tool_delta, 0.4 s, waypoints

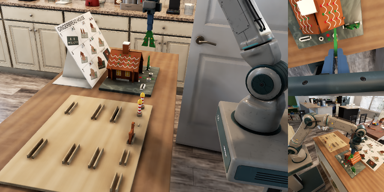R 44 258 1173, 0 100 0, 31 0 95, 5. Base. Camera 513, 3 47 88, 100 -6 0

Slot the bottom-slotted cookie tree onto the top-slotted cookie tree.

R514570543500500484495 B500500500
